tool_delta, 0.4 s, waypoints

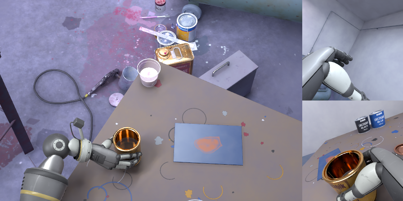R -76 1261 650, 64 47 61, 69 0 -73, 69, tips 12 -1 105, 17 82 106, 3 79 105, -10 80 102, -23 80 90. L -277 667 753, 96 16 -23, -27 35 -90, 81, tips 13 10 103, 18 -89 104, 3 -89 105, -11 -90 102, -24 -88 86. Camera 1323, -1 84 54, 100 1 0

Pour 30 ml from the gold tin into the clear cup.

R526500486500500500485t504544495i500481502m500486499r500494500l500500500 L500500500
